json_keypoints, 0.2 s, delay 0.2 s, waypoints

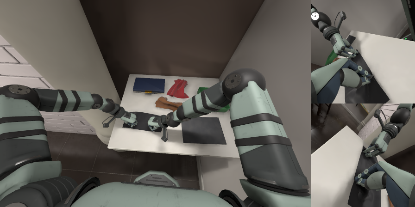R 409 43 16, -1 1 -100, 39 92 1, 0, tips 12 38 104, 21 39 105, 5 42 105, -9 36 47. L 422 172 14, 0 -1 -100, 3 100 0, 0, tips 10 -33 105, 20 -38 104, 6 -41 106, -8 -36 47. Base. Head 5 54. Camera 127 7 671, 58 5 -81, 8 -100 0
{"right": {"points": [410.3, 41.9, 135.8, 405.6, 33.8, 15.8, 413.3, 52.2, 15.9], "thumb": [12.3, 38.1, 104.2], "index": [21.2, 39.1, 104.6], "middle": [4.9, 42.0, 105.4], "ring": [-8.6, 35.8, 47.1]}, "left": {"points": [421.9, 173.0, 133.8, 422.6, 182.4, 13.8, 422.0, 162.4, 13.9], "thumb": [10.4, -32.7, 105.0], "index": [20.0, -37.7, 104.1], "middle": [5.7, -41.4, 105.6], "ring": [-8.3, -35.8, 46.7]}, "base": [0.0, 0.0, 0.000], "head": [0.080, 0.949]}

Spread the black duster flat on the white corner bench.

{"right": {"points": [410.5, 41.4, 135.2, 405.6, 33.6, 15.1, 413.4, 52.0, 15.3], "thumb": [15.3, 56.1, 94.2], "index": [17.2, 32.1, 100.6], "middle": [3.9, 35.0, 99.4], "ring": [-8.6, 35.8, 49.1]}, "left": {"points": [422.1, 173.5, 132.3, 422.6, 183.0, 12.3, 422.0, 163.0, 12.4], "thumb": [15.4, -55.7, 94.0], "index": [18.0, -33.7, 101.1], "middle": [4.7, -34.4, 99.6], "ring": [-8.3, -35.8, 48.7]}, "base": [0.0, 0.2, 0.000], "head": [0.073, 0.949]}
